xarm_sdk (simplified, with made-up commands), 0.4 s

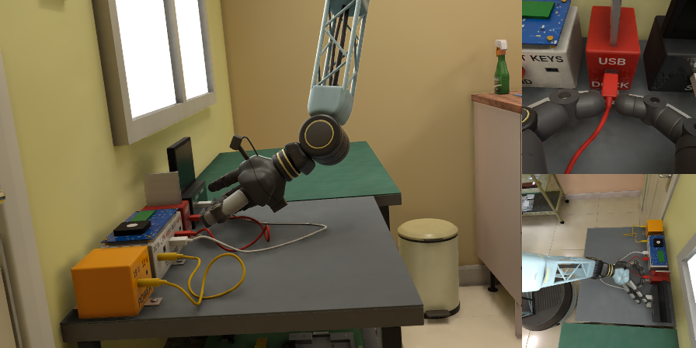R 883 -270 840, 83 -29 -48, -33 -94 -1, 8, tips 0 -16 159, 30 126 155, 0 15 160, -30 124 158. Camera 1006 782 1126, -22 -96 -20, -97 24 -10
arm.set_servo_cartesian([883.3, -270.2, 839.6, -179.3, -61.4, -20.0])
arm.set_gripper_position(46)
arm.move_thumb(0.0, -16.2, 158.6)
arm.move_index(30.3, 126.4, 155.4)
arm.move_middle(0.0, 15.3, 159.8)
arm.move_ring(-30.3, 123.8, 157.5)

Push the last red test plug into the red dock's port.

arm.set_servo_cartesian([894.7, -275.7, 840.2, -180.1, -61.7, -17.8])
arm.set_gripper_position(0)
arm.move_thumb(0.0, -2.2, 149.2)
arm.move_index(30.3, 126.3, 155.5)
arm.move_middle(0.0, -6.6, 146.3)
arm.move_ring(-30.3, 125.9, 155.5)
